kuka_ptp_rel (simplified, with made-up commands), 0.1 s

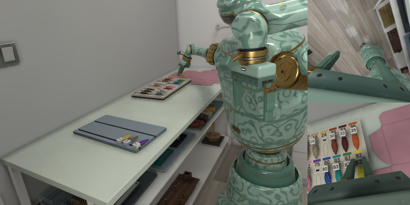R joints 125 120 -91 41 -114 82 -60, 91 -885 73, 36 -34 -87, -71 -70 -2, 22. L joints 28 128 7 132 163 -98 67, 336 333 251, -4 0 -100, 1 -100 0, 110. Torso joints 196. Base. Camera 704 827 490, -21 -92 -33, -96 25 -10

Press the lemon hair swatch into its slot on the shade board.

R: PTP_REL {A1 0.35, A2 0.54, A3 -0.68, A4 1.29, A5 -0.48, A6 -0.88, A7 1.57}
R: GRIP(0.1)
